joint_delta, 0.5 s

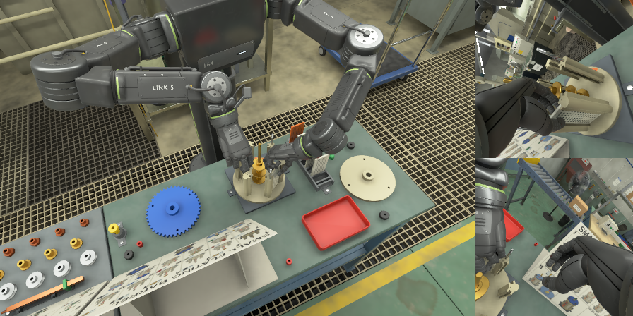R joints 116 45 -113 127 64 -71 88, 481 -127 243, 0 0 -100, 100 -1 0, 17, tips 12 25 105, 20 54 105, 5 54 106, -8 33 56, -18 33 50. L joints 83 23 -98 80 130 -65 -112, 482 -23 125, 16 -34 -93, 85 53 -5, 14, tips 13 -26 104, 20 -53 105, 5 -52 105, -8 -34 54, -18 -33 48. Torso joints 768. Base. Camera 837 -281 824, -53 21 -82, 44 90 -6

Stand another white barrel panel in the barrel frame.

R501500501500501499500499t500500500i500500500m500499500r500500500l501500500 L566549488578508538620503t500502500i500498500m500498500r500499501l501500501 B500500500
